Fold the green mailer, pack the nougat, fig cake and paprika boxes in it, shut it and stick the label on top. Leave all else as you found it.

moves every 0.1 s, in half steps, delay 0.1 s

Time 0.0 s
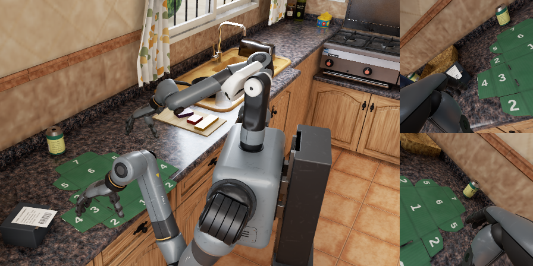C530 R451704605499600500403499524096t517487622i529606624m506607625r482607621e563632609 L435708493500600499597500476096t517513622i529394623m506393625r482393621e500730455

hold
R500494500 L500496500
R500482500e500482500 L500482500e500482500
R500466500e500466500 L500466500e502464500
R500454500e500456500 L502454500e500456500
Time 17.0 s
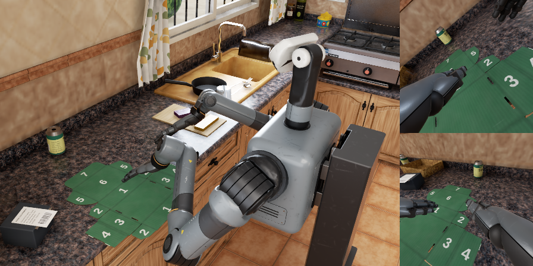C530 R489709591496579439408521532028t558603574i533643596m506652602r478644597e598690587 L467726546509600495587490452030t562400576i533360599m506348602r478356598e498703452

Lt502575544i496531523m500531520r502519515
Lt459591541i497525517m500534515r503526518
Lt443575524i498516510m500526509r502521513
Lt454542507i499509505m500516504r501515507
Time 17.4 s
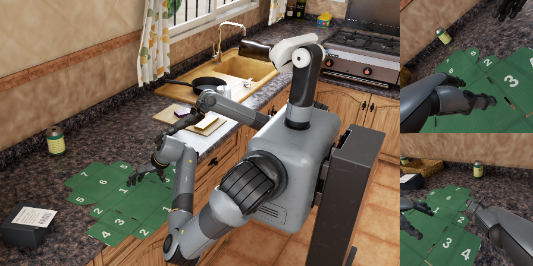C530 R489710592496579439408521532028t558603574i533643596m506652602r478644597e598690587 L467726547509600495587490451087t544491625i530389621m506385623r481381616e498703452

Lt478522497r501512505
Lt489509497m500503500
hold
Rt507496502i500497504m500499501
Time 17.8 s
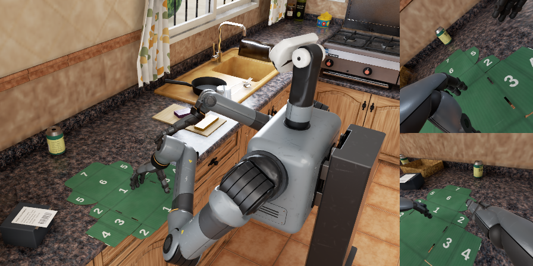C530 R489710592496579439408521532028t558603574i533643596m506652602r478644597e598690587 L467726547509600495587490451096t518512622i529394623m506393625r482393621e498703452

Rt520476515i499492510m500491509r500496504
Rt518446533i497477520m500476517r502486513 Lt499501500
Rt492419546i496469523m500470518r503476519
Rt448407536i497475516m500470513r503471518
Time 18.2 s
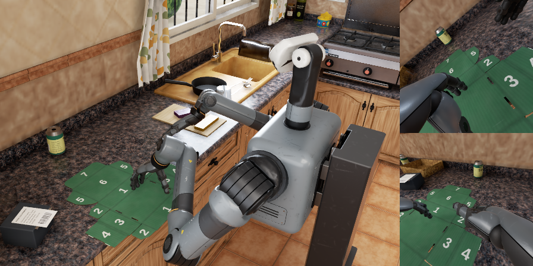C530 R489709591496579439408521532052t577558604i531621616m506631618r480631609e598690587 L467726546509600495587490451096t517513622i529394623m506393624r482393621e498703452

Rt442432519i498485508m500480508
Rt462465503m500485503r501486506
Rt487484496
Rt492493497m500495500r500496501
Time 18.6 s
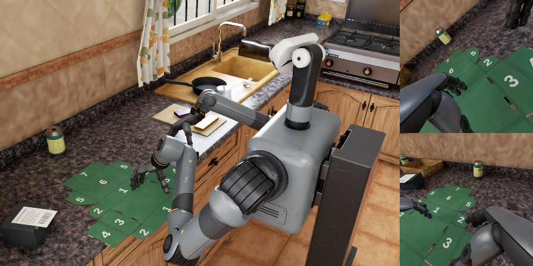C530 R489710591496579439408521532096t524492624i529606623m506608624r482609621e598690587 L467726547509600495587490451096t517513622i529394623m506393624r482393621e498703452

Rt493495498
hold
hold
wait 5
R487502507485506497500t500505502i500497501m500499500r500498500 L504528497506498511500
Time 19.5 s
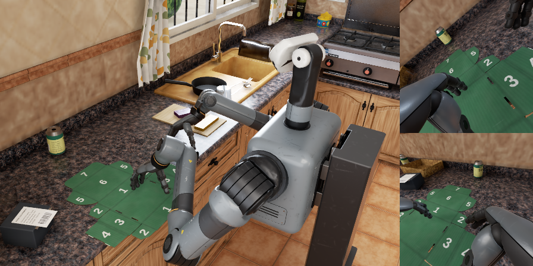C530 R489709591496579439408521532096t517487622i529606623m506607625r482607621e598690587 L467726546509600495587490451096t517513622i529394623m506393624r482393621e498703452

R473506516470512492500t500512502i499489501m500493500r501493500 L507554495513498522500
R466506521465514491500i499485501m500488500r501487500 L507554495510500518500
R465506519465514491500m500488500r501488500 L504536497506500509500
R467508519467516490500t500504500m500495500r501495500 L504518499509500515500
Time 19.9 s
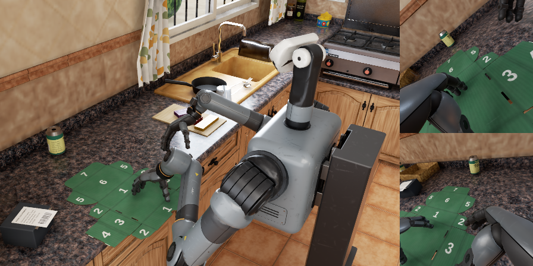C530 R483710594495565424412532534081t517498624i528593625m506598624r483597621e588690588 L468735546497600501588503452096t517513622i529394623m506393624r482393621e501706445

R469508518468516492500t500504500m500495500r500496500 L507510496513500526500
R469508518466514493500t500507500i500496500m500498500 L509510494516500529500
R467508519465514491500t500501500i500497500 L509512494516500529500t501498501
R467510519467514490500t500504500i500497500m500495500r500495500 L507512495516500529500e505502466
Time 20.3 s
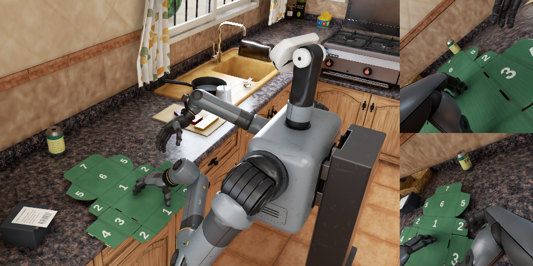C530 R476711598490544411418547533071t517503624i527589624m506593624r483592621e578688587 L469735546479597512585524453096t516513622i529394623m506392624r482393621e504707438

R468518515468514492500t500505500i500497500m500497500r500495500 L507512495518500529500e504500469
R470542502474512493500t500516500i499491500m500495500 L507514495518500531500m500502501e505500474
R474562493480510494500t500502500i500499500m500497500 L505514495516500529500
R484546491t500507500i500496500m500496500 L504512497509500516500m500503501
